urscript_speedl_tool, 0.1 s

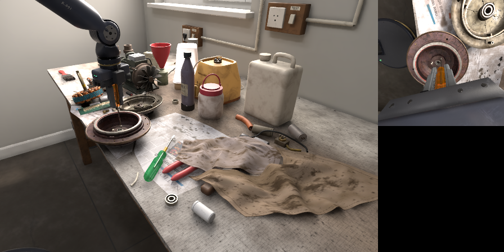R -243 334 748, 1 100 0, 61 0 79, 19. Base. Camera 461, 0 49 87, 100 0 0

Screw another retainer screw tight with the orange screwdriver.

speedl(in_tool([-0.003, 0.004, 0.000, -0.03, -0.01, 2.25]), a=5)
rq_move(255)
set_base([0.000, 0.000, 0.00])
